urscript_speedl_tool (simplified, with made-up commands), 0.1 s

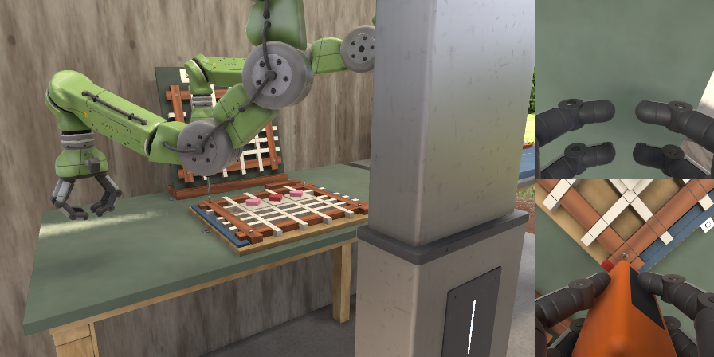R -197 183 1069, 0 100 0, -22 0 -98, 19, tips 19 -18 145, 18 17 145, -18 18 145, -18 -18 145. L -387 244 704, 0 100 0, -74 0 -67, 14, tips 19 15 131, 18 -15 131, -18 -15 131, -18 15 130. Base. Camera 1210, -1 24 97, 100 3 0

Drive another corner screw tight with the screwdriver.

right: speedl(in_tool([-0.001, 0.000, -0.011, 0.00, -0.03, -0.31]), a=5)
right: rq_move(247)
right: set_thumb([0.000, 0.000, 0.000])
right: set_index([0.000, 0.000, 0.000])
right: set_middle([0.000, 0.000, 0.000])
right: set_ring([0.000, 0.000, 0.000])
left: speedl(in_tool([0.000, 0.000, 0.000, 0.00, 0.00, 0.00]), a=5)
left: rq_move(226)
left: set_thumb([0.000, 0.000, 0.000])
left: set_index([0.000, 0.000, 0.000])
left: set_middle([0.000, 0.000, 0.000])
left: set_ring([0.000, 0.000, 0.000])
set_base([0.000, 0.000, 0.00])
